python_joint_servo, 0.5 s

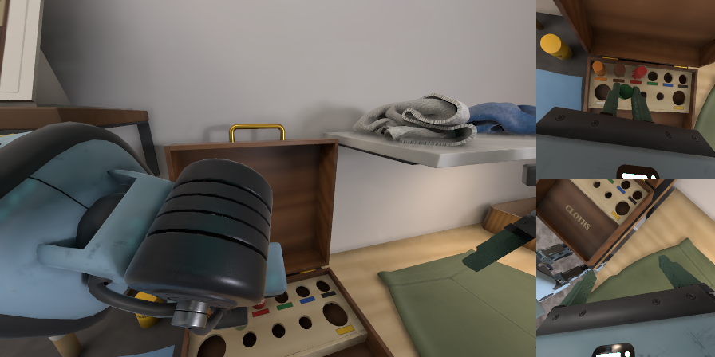R joints 51 88 21 129 123 -95 -14, 350 -336 179, 21 40 -89, 88 -47 -1, 110. L joints 145 15 -84 118 -95 97 -78, 438 2 143, 49 -1 -87, -2 -100 1, 21. Torso joints 304. Base. Head -9 20. Camera 238 -14 395, 93 -14 -34, -15 -99 0
right.servo_j([0.895, 1.544, 0.372, 2.247, 2.148, -1.650, -0.237])
right.gripper.move(0.110)
left.servo_j([2.533, 0.262, -1.462, 2.064, -1.659, 1.685, -1.364])
left.gripper.move(0.021)
torso.move(0.304)
base.move(0.000, 0.000, 0.000)
head.move(-0.149, 0.350)

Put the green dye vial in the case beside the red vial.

right.servo_j([0.894, 1.540, 0.371, 2.248, 2.145, -1.651, -0.237])
left.servo_j([2.503, 0.070, -1.504, 1.813, -1.733, 1.617, -1.479])
left.gripper.move(0.016)
torso.move(0.305)
